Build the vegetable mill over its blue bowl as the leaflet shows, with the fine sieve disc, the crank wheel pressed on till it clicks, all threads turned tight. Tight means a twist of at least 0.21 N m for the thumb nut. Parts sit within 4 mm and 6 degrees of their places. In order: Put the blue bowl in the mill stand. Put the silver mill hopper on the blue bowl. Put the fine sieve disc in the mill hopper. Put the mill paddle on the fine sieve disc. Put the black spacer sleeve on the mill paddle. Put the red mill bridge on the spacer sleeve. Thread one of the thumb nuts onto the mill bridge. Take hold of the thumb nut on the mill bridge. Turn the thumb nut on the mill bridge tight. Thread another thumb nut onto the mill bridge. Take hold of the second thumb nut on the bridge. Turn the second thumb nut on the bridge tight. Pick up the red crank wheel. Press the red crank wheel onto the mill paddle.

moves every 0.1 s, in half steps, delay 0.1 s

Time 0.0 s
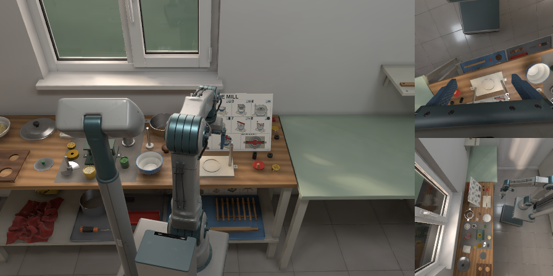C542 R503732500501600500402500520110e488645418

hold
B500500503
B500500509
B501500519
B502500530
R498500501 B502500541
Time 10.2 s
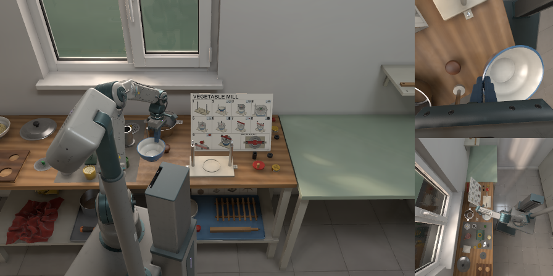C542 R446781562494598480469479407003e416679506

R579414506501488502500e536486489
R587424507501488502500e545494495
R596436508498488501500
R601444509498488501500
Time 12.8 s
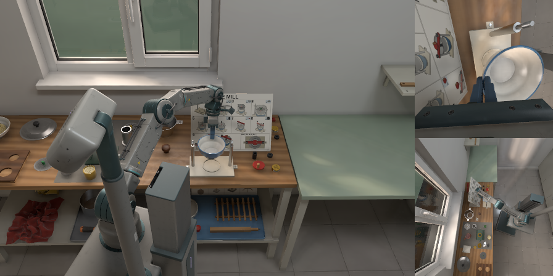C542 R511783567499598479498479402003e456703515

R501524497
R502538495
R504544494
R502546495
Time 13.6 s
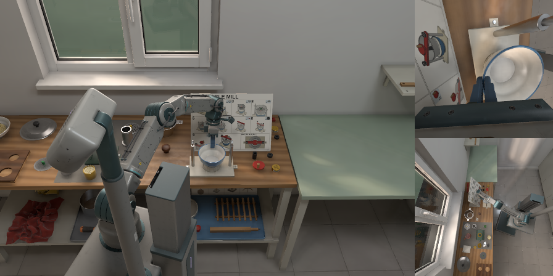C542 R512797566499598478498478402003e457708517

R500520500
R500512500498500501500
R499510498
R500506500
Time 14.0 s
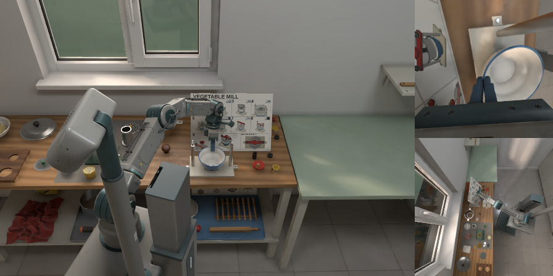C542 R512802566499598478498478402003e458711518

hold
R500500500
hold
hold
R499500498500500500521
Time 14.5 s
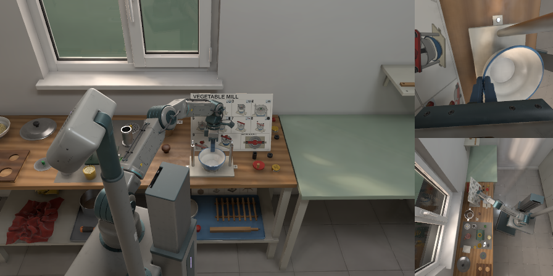C542 R512803566499597478498478403003e458712518

hold
hold
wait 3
R500484500
R498466501
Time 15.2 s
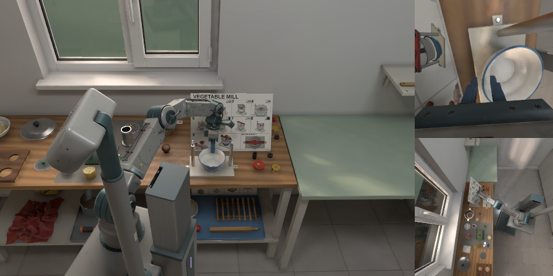C542 R512803566499597478498478403024e458712518

R491450505502500499500
R479446512504498499500
R451450530510494499500
R423460546517490500503
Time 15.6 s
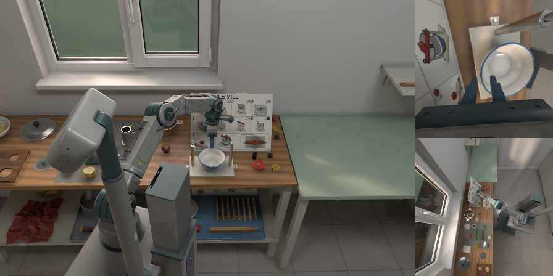C542 R510794567499598479498479402024e456707517

R402470560524486502500
R399476563527482503505e441448489
R397480564530480502500
R396484565531480504503
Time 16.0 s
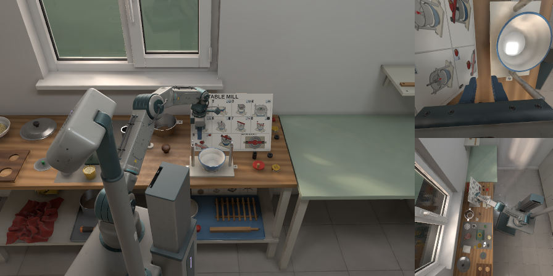C542 R493788578500600494508494400029e446696515

R394488565532482506500
R394490565532482508500
R391496564530482506500
R397502562525484506500
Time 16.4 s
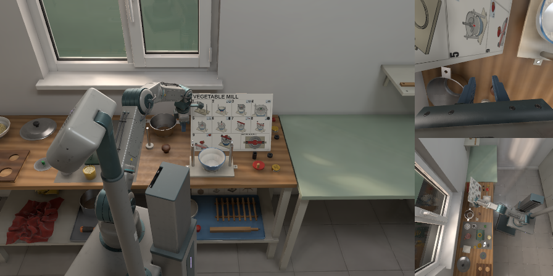C542 R472785591496599516521516404032e437688512

R409516554519488506500
R428526543512492504500e478520514
R456532524e482522515
R477528512e489518512
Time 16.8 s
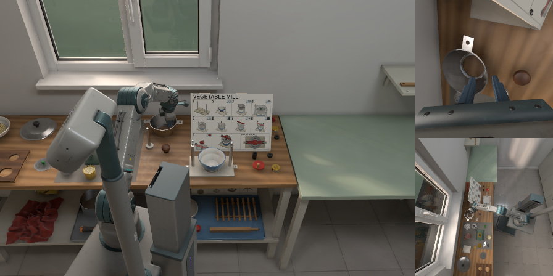C542 R453788602491595528529530409032e433689513

R495516504e500510506
Re501504502
hold
hold
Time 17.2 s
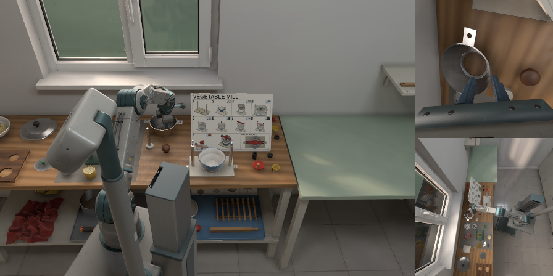C542 R450792604491595529529530409032e431691515

R500500500
R500504500
R502518499
R504534499502500499500
R504548499
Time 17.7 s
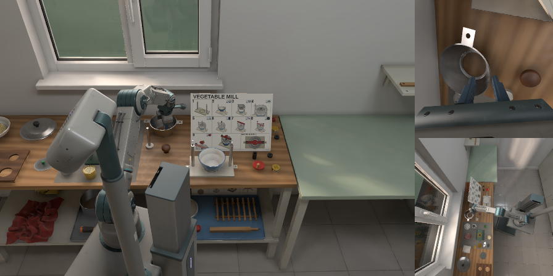C542 R451794604491595529529530409032e432692516

R501550497
R500542500
R500528500
R500514500
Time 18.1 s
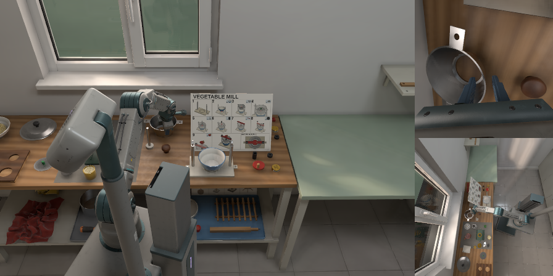C542 R451803604491595530529531409032e433696518

hold
hold
R500500500500502500468
hold
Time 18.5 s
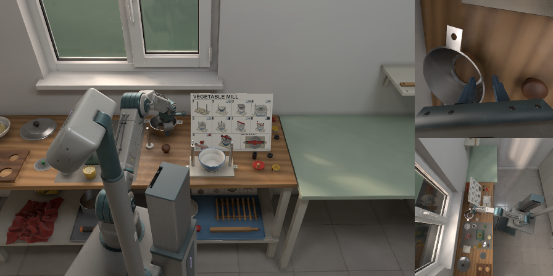C542 R451804604491595530529531409027e434698518

hold
R501502497499500498500
hold
hold
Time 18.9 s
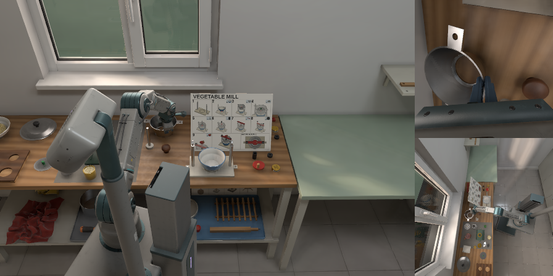C542 R451804604491595531529532410004e434697518

hold
R501484497497500499500
R502464495
R505438479
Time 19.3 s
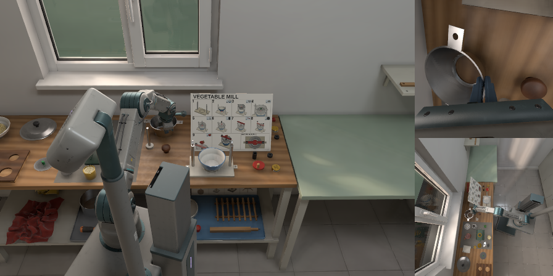C542 R451803604492595530529531409004e433697518

R509424454
R518416430503498501500e502412440
R522418418e504410433
R522422412e507414425
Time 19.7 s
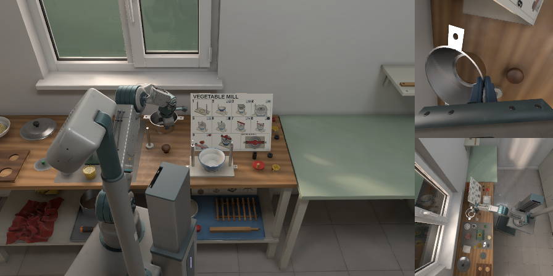C542 R454788593491595530529531410004e433684510

R522424407e508418421
R525428404500498500500
R530428405
R537432408501498502500
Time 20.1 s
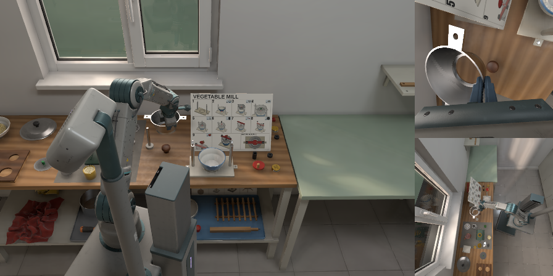C542 R458773575491595530530531410004e434667494

R547434411501498502500
R559438415
R569442420500498500500
R581448429
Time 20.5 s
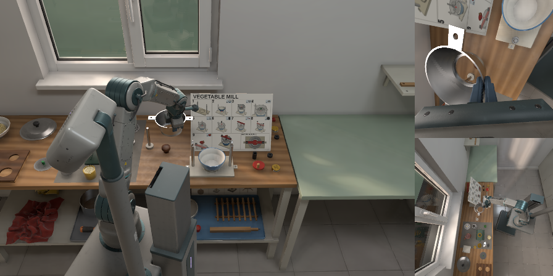C542 R468761557490595530531531410004e436657478

R592456437500498500500
R603464449502498499500
R610474457503498501500
R613488464
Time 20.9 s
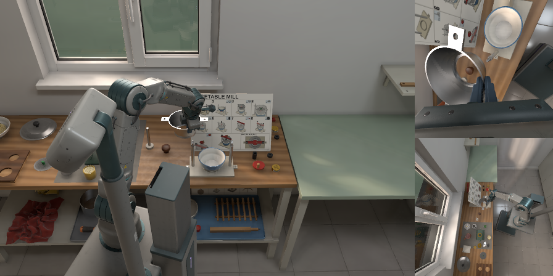C542 R487752544490595530532531411004e441653470

R614502468e565520504
R604526471500498500500e588524490
R592548474e601530479
R567566480e589532481
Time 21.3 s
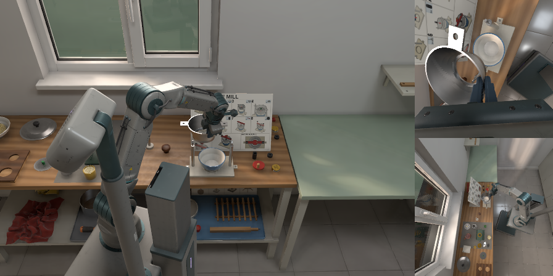C542 R508755538489595529534531411004e454657470

R539572490e571530490
R516560497e547522496
R506542498e529516498
R501520497
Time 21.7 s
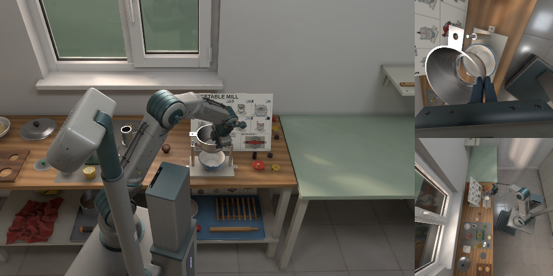C542 R516768536489595529534531411004e469663468

hold
R498498501
R498498501503500501500
hold
hold
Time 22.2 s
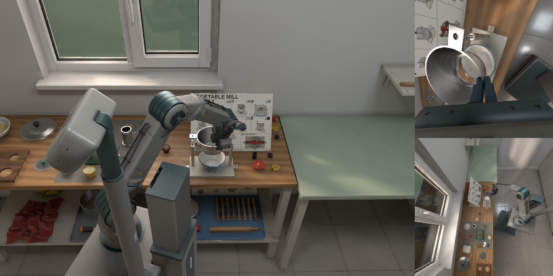C542 R516770536489595529534531411004e471664468

R500510500504498501500e514504493
R502522499e527510486
R504528499504498501500e531514485
R501524502504498501500e524514489
